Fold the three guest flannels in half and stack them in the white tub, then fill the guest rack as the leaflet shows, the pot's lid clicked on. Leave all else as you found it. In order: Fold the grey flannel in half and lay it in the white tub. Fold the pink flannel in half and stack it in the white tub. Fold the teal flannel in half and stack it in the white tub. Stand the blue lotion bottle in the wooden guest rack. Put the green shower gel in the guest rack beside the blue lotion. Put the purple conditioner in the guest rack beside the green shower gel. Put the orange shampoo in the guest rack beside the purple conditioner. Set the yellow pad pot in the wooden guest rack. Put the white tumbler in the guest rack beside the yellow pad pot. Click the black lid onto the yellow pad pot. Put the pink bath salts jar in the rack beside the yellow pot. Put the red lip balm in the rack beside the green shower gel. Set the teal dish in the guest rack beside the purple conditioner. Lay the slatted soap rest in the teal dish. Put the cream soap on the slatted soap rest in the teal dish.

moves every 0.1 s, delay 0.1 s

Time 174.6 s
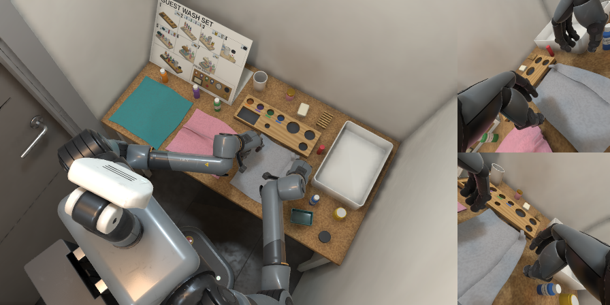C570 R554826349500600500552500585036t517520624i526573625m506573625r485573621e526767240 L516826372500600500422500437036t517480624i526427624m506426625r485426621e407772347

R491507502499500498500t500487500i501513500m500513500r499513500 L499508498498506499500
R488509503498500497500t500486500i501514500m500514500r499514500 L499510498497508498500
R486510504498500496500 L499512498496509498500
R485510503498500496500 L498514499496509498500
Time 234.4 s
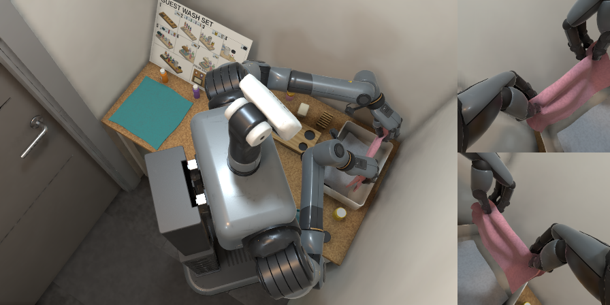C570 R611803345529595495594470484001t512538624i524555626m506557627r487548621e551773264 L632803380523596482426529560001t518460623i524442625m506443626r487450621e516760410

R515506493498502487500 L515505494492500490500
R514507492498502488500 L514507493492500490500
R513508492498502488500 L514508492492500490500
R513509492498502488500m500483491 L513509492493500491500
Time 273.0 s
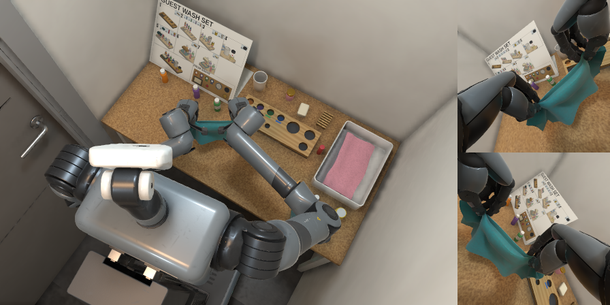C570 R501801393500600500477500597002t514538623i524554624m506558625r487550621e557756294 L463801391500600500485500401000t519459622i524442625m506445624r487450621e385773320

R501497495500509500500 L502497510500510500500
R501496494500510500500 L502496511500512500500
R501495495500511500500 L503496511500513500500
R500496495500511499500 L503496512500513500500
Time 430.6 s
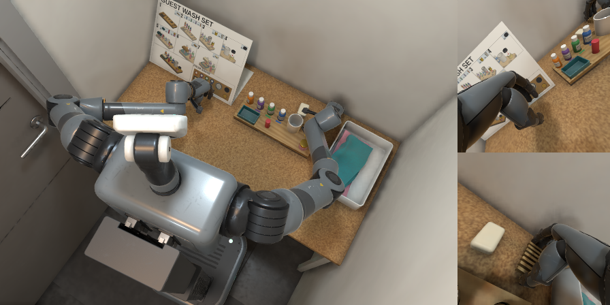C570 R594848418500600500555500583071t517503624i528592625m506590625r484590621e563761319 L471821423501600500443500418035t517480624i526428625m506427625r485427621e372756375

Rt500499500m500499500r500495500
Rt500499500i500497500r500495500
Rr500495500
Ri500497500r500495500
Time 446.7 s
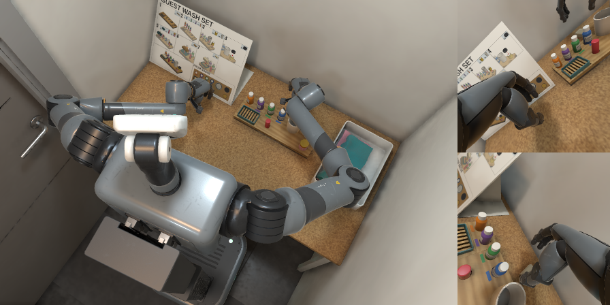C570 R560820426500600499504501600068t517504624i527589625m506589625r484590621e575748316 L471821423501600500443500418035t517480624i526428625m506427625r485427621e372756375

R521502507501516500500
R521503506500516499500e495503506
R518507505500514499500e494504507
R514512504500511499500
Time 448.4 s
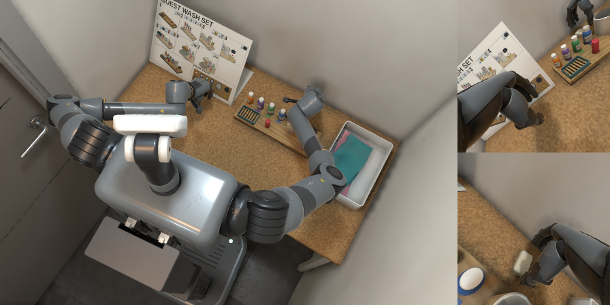C570 R573839429500600500538500592069t517504624i527589625m506589625r484590621e564758322 L471821423501600500443500418035t517480624i526428625m506427625r485427621e372756375

R500506500
R500506500
R500505500
R500505500
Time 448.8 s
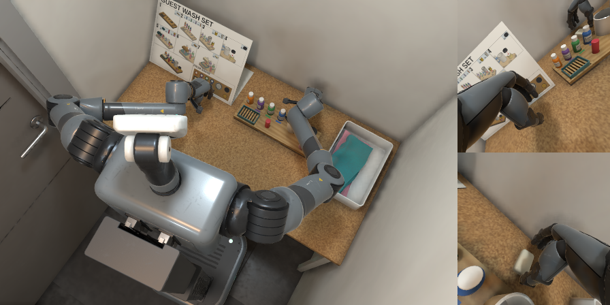C570 R573841429500600500538500592069t517504624i527589625m506589625r484590621e563759322 L471821423501600500443500418035t517480624i526428625m506427625r485427621e372756375

R500505500
R500505500
R500506500
R500506500
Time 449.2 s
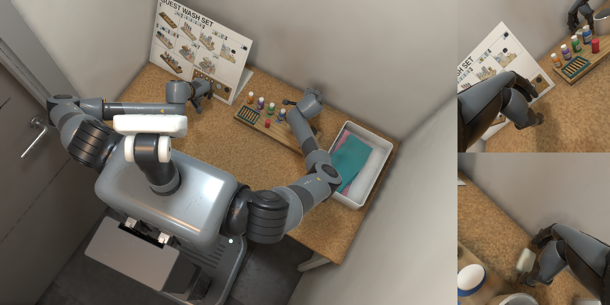C570 R573843429500600500538500592069t517504624i527589625m506589625r484590621e561760323 L471821423501600500443500418035t517480624i526428625m506427625r485427621e372756375

R500505500
R500505500
R500506500
R500506500
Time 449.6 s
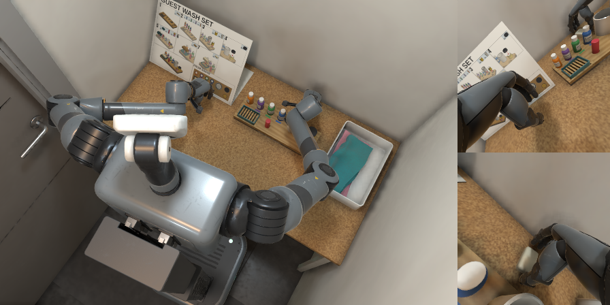C570 R573846429500600500538500592069t517504624i527589625m506589625r484590621e559761324 L471821423501600500443500418035t517480624i526428625m506427625r485427621e372756375

R500505500
R500504499
R500504500
hold
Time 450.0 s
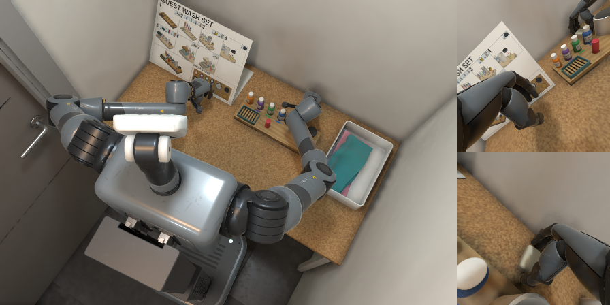C570 R573848429500600500538500592069t517504624i527589625m506589625r484590621e558761325 L471821423501600500443500418035t517480624i526428625m506427625r485427621e372756375

hold
hold
Rt500504500i500496500m500495500r500495500
hold
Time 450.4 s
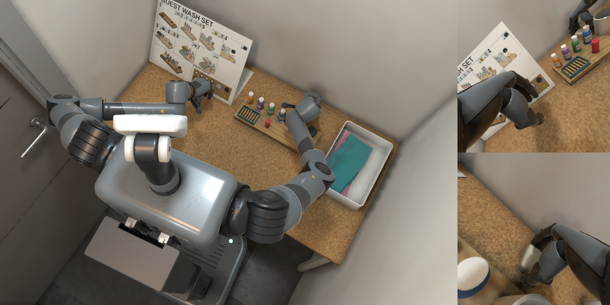C570 R573849429500600500538500592068t517504624i527589625m506589625r484590621e557762325 L471821423501600500443500418035t517480624i526428625m506427625r485427621e372756375

Ri500496500m500495500r500495500
Rt500504500i500496500m500495500r500495500
Ri500496500m500495500r500495500
Rt500504500i500496500m500495500r500495500
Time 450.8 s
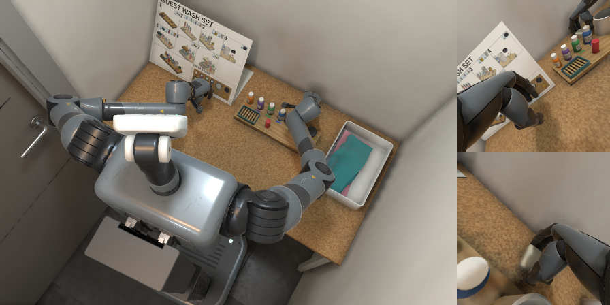C570 R573849429500600500538500592058t517509624i527584625m506583625r484583621e557762325 L471821423501600500443500418035t517480624i526428625m506427625r485427621e372756375

Rt500499500i500495500m500499500r500495500
Ri500495500m500501500r500495500
Rt500502500i500499500m500499500
Rt501510500i500498500m500497500
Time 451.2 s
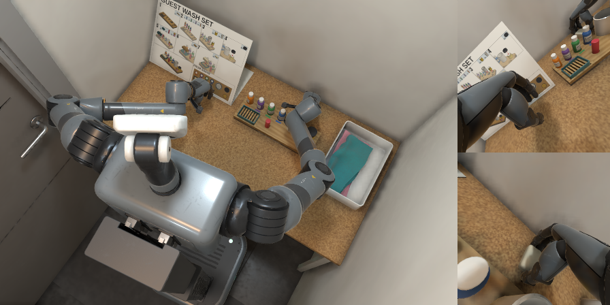C570 R573849429500600500538500592057t517508624i527580625m506582625r485577621e557762325 L471821423501600500443500418035t517480624i526428625m506427625r485427621e372756375

Rt501516499i500495499m500495499
Rt501516499i500493499
Ri499491499m500494499r500499500
Rt501515498m500493499r500498500
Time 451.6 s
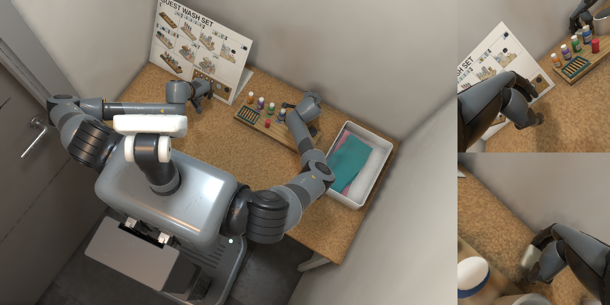C570 R573849429500600500538500592053t517511624i527581625m506581625r485575621e557762325 L471821423501600500443500418035t517480624i526428625m506427625r485427621e372756375

hold
hold
R500494500
R500487500
R501479500
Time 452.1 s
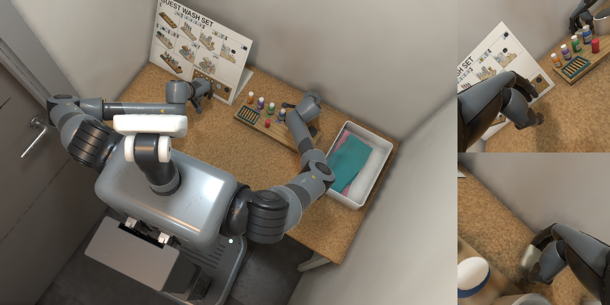C570 R573848429500600500538500593053t517511623i527580625m506581625r485574621e558761325 L471821423501600500443500418035t517480624i526428625m506427625r485427621e372756375

R501474500e517488494
R500469501
R500467501
R500467501499499500500
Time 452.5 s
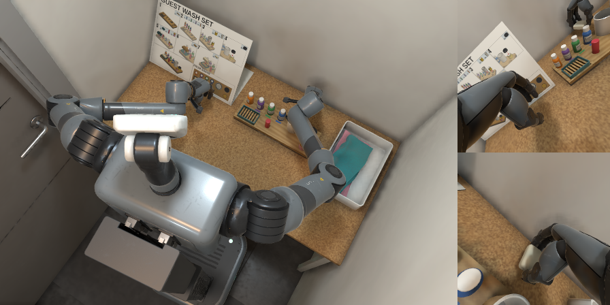C570 R573837429500600500538500592053t517511623i527580625m506581625r485574621e565757322 L471821423501600500443500418035t517480624i526428625m506427625r485427621e372756375

R499468500499498500500
R494474499500496500500
R490481498500493500500
R485488496500490500500
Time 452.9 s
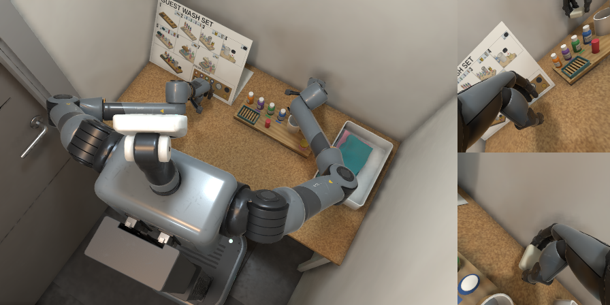C570 R571823429500600500534500594053t517511623i527580625m506581625r485574621e571751318 L471821423501600500443500418035t517480624i526428625m506427625r485427621e372756375

R483493495500488500500
R480497494499486501500
R480497494500485501500
R479498494500485500500e507491498
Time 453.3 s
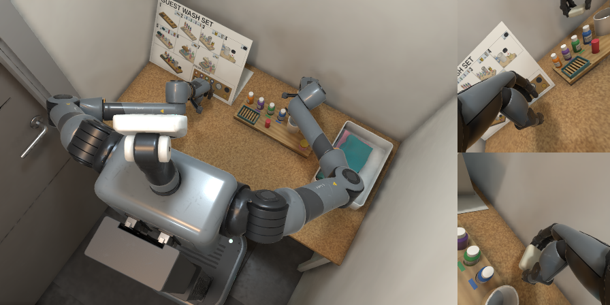C570 R565820427500600500518500598053t517511623i527580625m506581625r485574621e573749317 L471821423501600500443500418035t517480624i526428625m506427625r485427621e372756375

R479499493500486500500
R479497494500486501500
R479497494500485501500
R478498494500485500500
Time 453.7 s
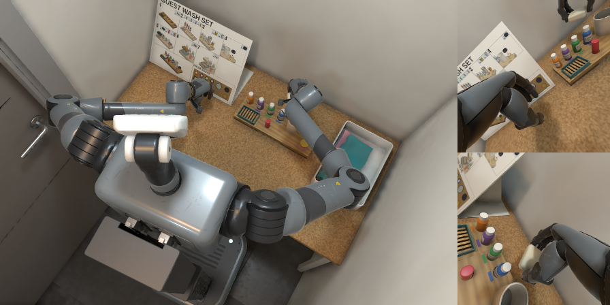C570 R556820425500600500496500600053t517511623i527580625m506581625r485574621e576746316 L471821423501600500443500418035t517480624i526428625m506427625r485427621e372756375

R479498494500485500500
R479498495499485500500
R479498495499486500500
R479499495500486501500
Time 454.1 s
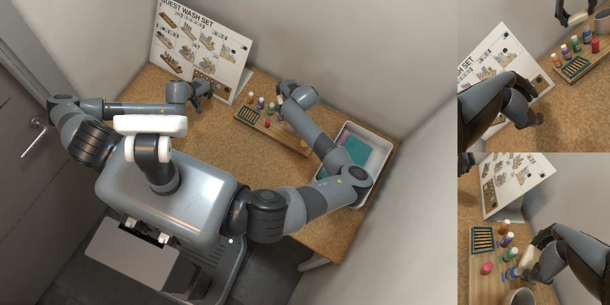C570 R546819422500600500474500596053t517511623i527580625m506581625r485574621e577743317 L471821423501600500443500418035t517480624i526428625m506427625r485427621e372756375

R479500496500486501500
R479501497500486500500
R478501497500485500500
R479501497500485500500
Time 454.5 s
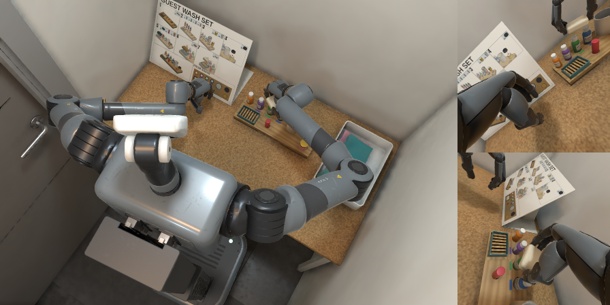C570 R536819420500600500451500587053t517511623i527580625m506581625r485574621e576740321 L471821423501600500443500418035t517480624i526428625m506427625r485427621e372756375

R479502498500485500500
R478502498500485501500
R479501497499486501500
R479502497499486500500e493497513
